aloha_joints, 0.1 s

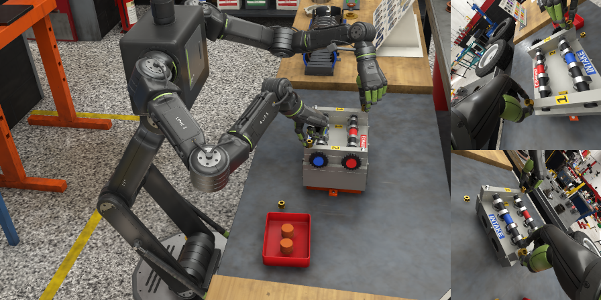R joints 62 47 -64 122 54 -74 37, 449 -110 168, -1 -1 -100, 84 54 -1, 1, tips 13 36 123, 22 60 125, 6 44 67, -10 40 60, -21 40 54. L joints 63 21 -41 66 73 -82 -40, 599 110 168, 0 1 -100, -37 93 1, 5, tips 15 -33 124, 15 -62 126, 7 -44 74, -10 -40 66, -21 -39 59. Torso joints 463. Base. Camera 560 -1371 1026, -23 79 -57, 97 22 -7
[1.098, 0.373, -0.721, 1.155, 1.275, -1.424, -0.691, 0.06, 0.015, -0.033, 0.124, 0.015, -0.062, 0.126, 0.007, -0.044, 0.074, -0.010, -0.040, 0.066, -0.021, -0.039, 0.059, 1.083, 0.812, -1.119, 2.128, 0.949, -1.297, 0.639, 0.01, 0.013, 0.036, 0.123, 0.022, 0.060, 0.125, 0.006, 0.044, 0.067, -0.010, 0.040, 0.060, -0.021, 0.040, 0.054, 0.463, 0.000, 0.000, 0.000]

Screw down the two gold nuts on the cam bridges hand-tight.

[1.211, 0.274, -0.737, 0.849, 1.416, -1.583, -1.172, 0.02, 0.015, -0.034, 0.123, 0.016, -0.058, 0.124, 0.007, -0.044, 0.074, -0.010, -0.040, 0.066, -0.021, -0.039, 0.059, 1.079, 0.705, -1.138, 2.178, 0.728, -1.584, 1.077, 0.00, 0.018, 0.052, 0.117, 0.019, 0.044, 0.118, 0.006, 0.044, 0.064, -0.010, 0.040, 0.058, -0.021, 0.040, 0.053, 0.463, 0.000, 0.000, 0.000]
